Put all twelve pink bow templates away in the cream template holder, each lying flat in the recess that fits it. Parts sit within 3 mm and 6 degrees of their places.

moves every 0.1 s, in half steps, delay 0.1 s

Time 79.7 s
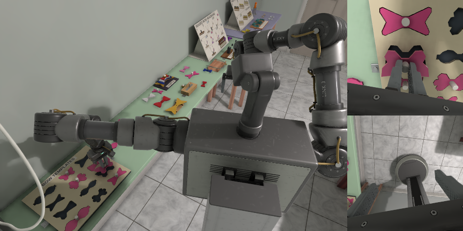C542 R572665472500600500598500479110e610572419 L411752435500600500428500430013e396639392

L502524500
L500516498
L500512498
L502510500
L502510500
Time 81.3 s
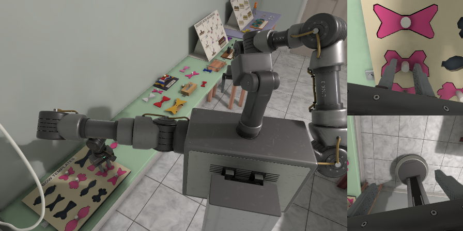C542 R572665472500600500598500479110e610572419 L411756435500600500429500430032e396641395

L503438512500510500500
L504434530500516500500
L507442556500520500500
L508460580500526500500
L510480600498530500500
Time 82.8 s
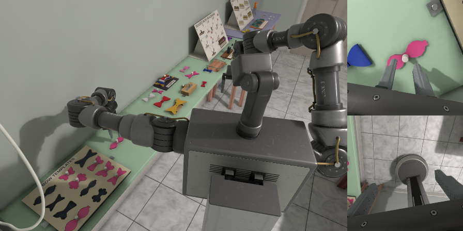C542 R572665472500600500598500479110e610572418 L416752486500600500401500484032e406658432

hold
L500500498500500500500
hold
hold
L500508500
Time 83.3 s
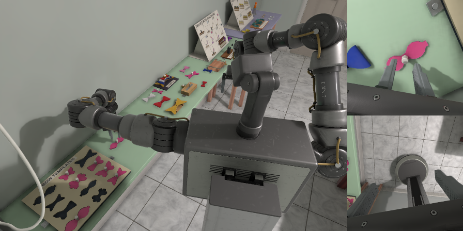C542 R572665472500600500598500479110e611572419 L416753485500600500401500484032e406658431

L500518500
L500530500
L500534500
L500530500
L500520500500500500468
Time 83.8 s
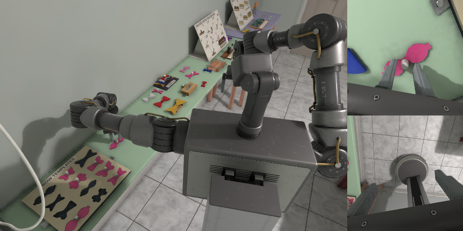C542 R572665472500600500598500479110e611572419 L416760486500600500401500484032e407661433

L502512500
hold
hold
hold
hold
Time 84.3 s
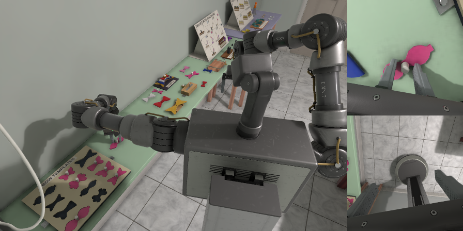C542 R572665472500600500598500479110e611572419 L416761485500600500401500484023e407662433

hold
hold
hold
L500484500
L500464500
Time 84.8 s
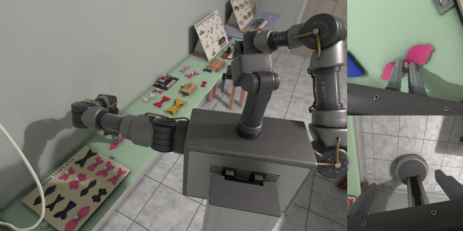C542 R572665472500600500598500479110e610572419 L416761486500600500401500484013e407662433

L496438494
L491420486
L476416469
L461428450
L444452431
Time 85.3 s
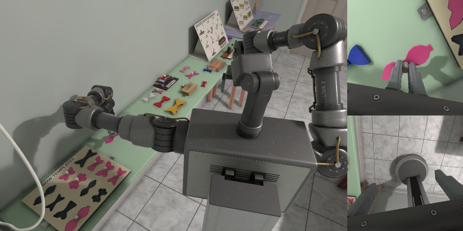C542 R572665472500600500598500479110e610572419 L411742480500600500401500484013e402653424

L435474418
L429490412
L429498412
L429500412
L431498414500502500500
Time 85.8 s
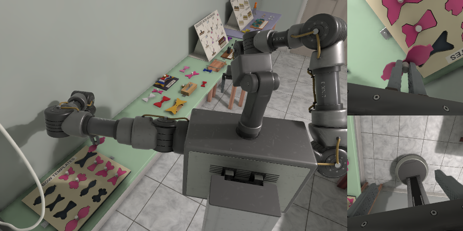C542 R572665472500600500598500479110e610572419 L395739460500600500401500484013e397646407

L429498412
L429500412
L431500414
L429500412e503480450
L431498414e504486456
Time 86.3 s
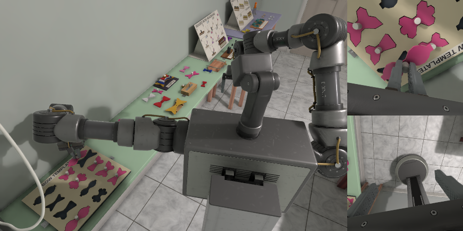C542 R572665472500600500598500479110e611572419 L376739437500600500401500485013e397637391

L431498414e502490468
L429498412e503490476
L431500414e503496478
L429504412
L431510416
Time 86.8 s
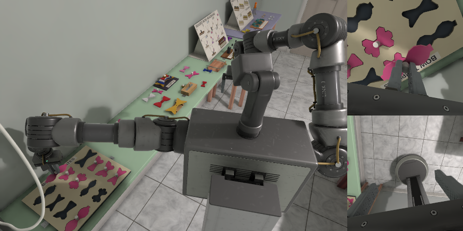C542 R572665472500600500598500479110e611572419 L357739415500600500401500485013e397634382

L442528429
L457542446
L472544468498502502500
L487538487
L498522498
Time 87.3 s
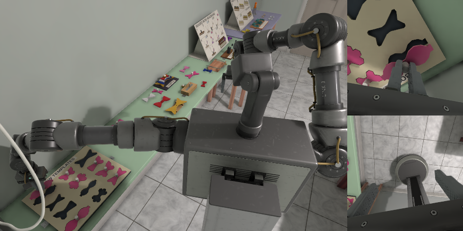C542 R572665472500600500598500479110e611572419 L344748400500600499401500486013e396643384

hold
hold
hold
hold
hold
L502522498
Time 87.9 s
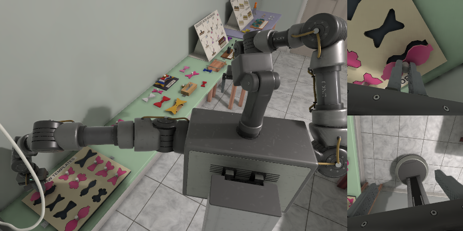C542 R572665472500600500598500479110e610572419 L344749400500600499401500486013e396643384

L502540498500500498500
L502538500
L500524502
L500516500
L500512498
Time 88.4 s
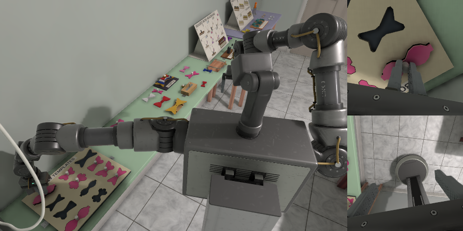C542 R572665472500600500598500479110e611572419 L344756400501600499401501486013e396649387

L502510500
L502508500
L500506500
hold
hold
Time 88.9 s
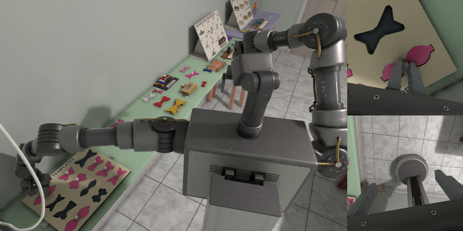C542 R572665472500600500598500479110e611571419 L344759400500600499401500486013e396651388

hold
L500500500500500500519
hold
hold
hold
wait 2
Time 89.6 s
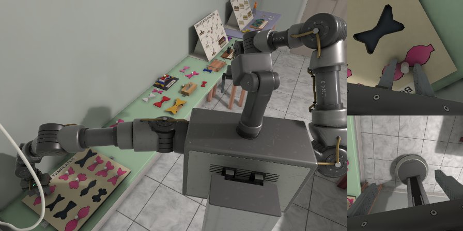C542 R572665472500600500598500479110e610572419 L344759400500600499401500486032e396651388

L502492500
L502476500
L504456500
L510436505500502500500
L527432519500504500500
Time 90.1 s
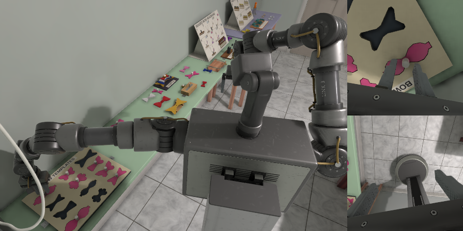C542 R572665472500600500598500479110e610572419 L345753401500600499401500486032e396647386

L548440535500508500500
L567458552500508500500
L580476562500508498500
L586492565500508498500
L588498567500510500500
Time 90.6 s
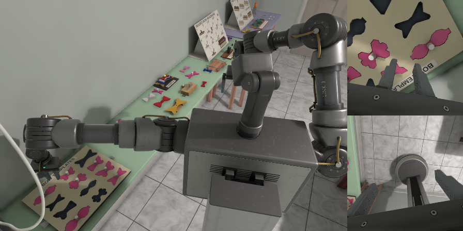C542 R572665472500600500598500479110e610572419 L360741412500600499400500492032e398634379

L588500567500510500500
L588500567502510498500
L586500565502510498500e495516520
L586500565500510498500
L586500567500510500500
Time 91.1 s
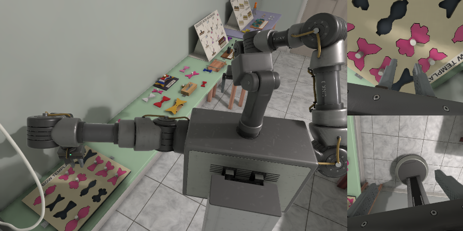C542 R572665472500600500598500479110e610571419 L384741429500600500400500501032e397634382

L588502567500510500500
L588500567500510500500
L588500565500510498500
L588500565500512498500
L586500563500512500500
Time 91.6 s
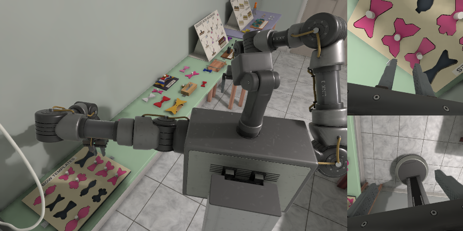C542 R572665472500600500598500479110e610571419 L409741448500600499401500512032e397640397

L588500567500510500500
L586500565500510500500
L586500565500510500500
L586500567500510500500
L588500567500510500500
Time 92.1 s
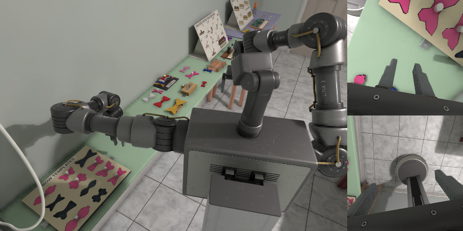C542 R572665472500600500598500479110e610571419 L430741463500600499402500520032e399649414

L588500567500510500500
L588500565500510500500e541526592
L586500565502510500500e547510591
L586502565502510500500e555496595
L586510565500508500500e561490593
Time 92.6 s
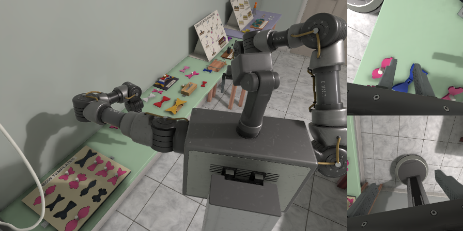C542 R572665472500600500598500479110e610571419 L455742482500600500405500530032e413656444

L577522558500508500500e565490586
L563540547500506500500e558496569
L540548530500504500500
L519542513500504498500
L504530502
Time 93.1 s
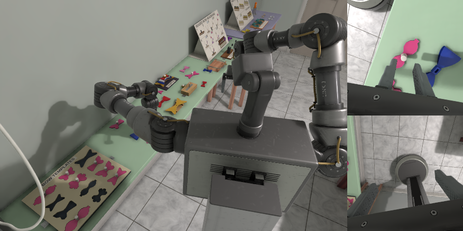C542 R572665472500600500598500479110e610572419 L470751492500600499406500535032e426657459

hold
L500502498502500500500
hold
L502500500
L502504500
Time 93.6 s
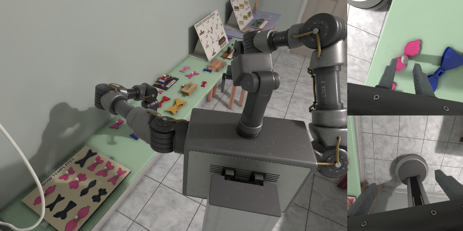C542 R572665472500600500598500479110e610572419 L469752492500600500406500535032e426658459

L500514500
L500524498
L502532500
L502532500
L500524500
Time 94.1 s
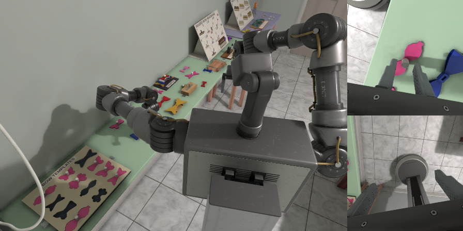C542 R572665472500600500598500479110e611572419 L470759492500600500406500535032e427662459

L500514500500500500468
L500508498
hold
hold
hold
